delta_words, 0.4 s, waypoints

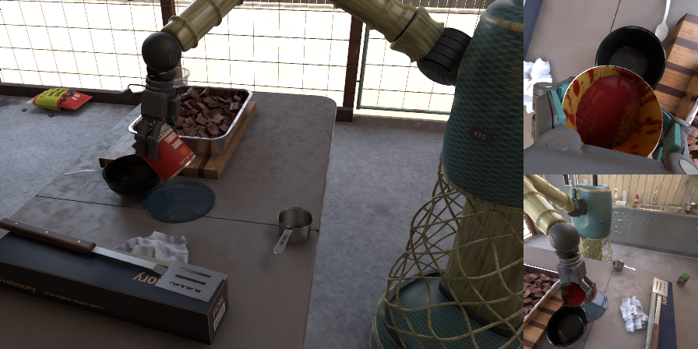R -265 500 942, -17 98 -9, 16 12 98, 100. Camera 1507, 0 53 85, 100 1 0

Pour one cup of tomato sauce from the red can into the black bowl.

R right 1 up 2 near 1 tipaway 0 close 15
